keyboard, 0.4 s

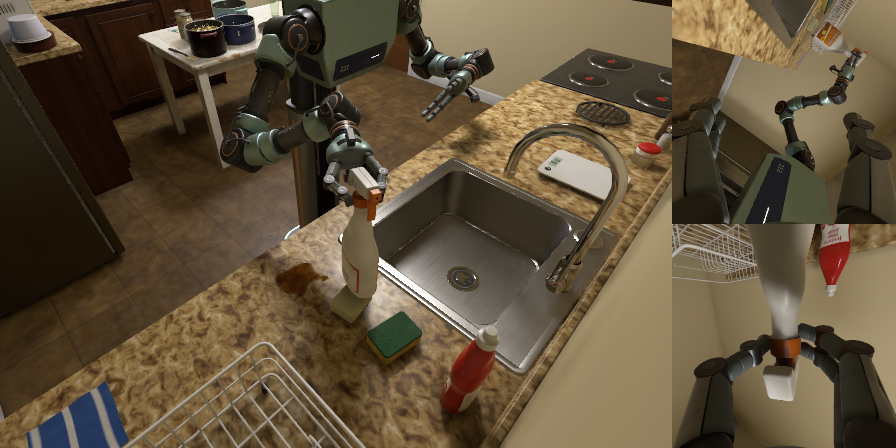R 40 421 502, 15 17 -97, 99 3 16, 25, tips 0 -21 144, 12 21 145, -12 22 146. L 310 535 1090, -69 26 -68, 19 -84 -51, 126, tips 0 75 145, 12 -74 147, -12 -74 147. Camera 1608, -1 69 72, 100 1 0

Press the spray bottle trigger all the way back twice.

R> a86 f5 s41 k1 e17 j1 x15
